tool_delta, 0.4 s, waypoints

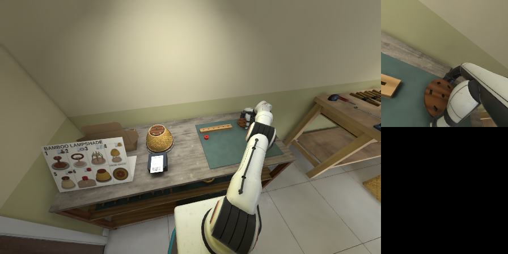R 490 788 847, 0 100 0, 5 0 100, 121, tips 21 -5 177, 34 136 178, 9 138 178, -14 57 94, -30 55 84. Base. Camera 823, 0 71 71, 100 0 0

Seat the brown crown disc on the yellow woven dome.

R500500500501501500484t500507501i500496501m500495500r500501498l500500499 B500500500
